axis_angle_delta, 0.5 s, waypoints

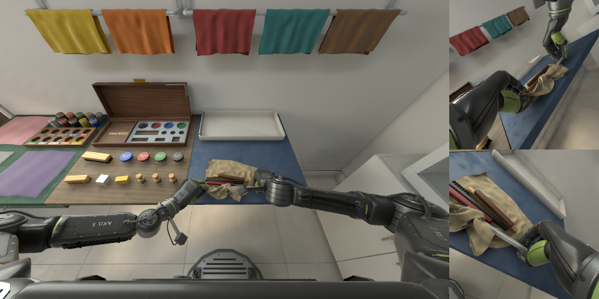R 396 -136 822, 4 0 -100, 100 1 4, 11, tips 16 36 123, 20 62 125, 4 62 126, -13 54 122, -27 56 110. L 372 85 837, 46 -36 -81, -63 50 -59, 0, tips 17 -49 121, 20 -59 126, 4 -50 124, -13 -48 122, -28 -50 110. Base. Head 0 49. Camera 100 0 1404, 66 0 -75, 0 -100 0

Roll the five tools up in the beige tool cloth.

right position: 0.0 -1.0 0.1; rotation: -0.64 -0.13 -0.76 0.1; gripper: 0.0; thumb: 0.3 3.1 -1.5; index: -0.1 -2.0 -0.8; middle: 0.1 -1.2 -0.5; ring: 0.0 0.0 0.0; little: 0.0 0.0 0.0
left position: 0.1 0.7 -0.3; thumb: 0.2 -2.2 -1.2; index: 0.0 2.2 -1.0; middle: 0.1 0.7 -0.4; ring: 0.0 0.0 0.0; little: 0.0 0.0 0.0
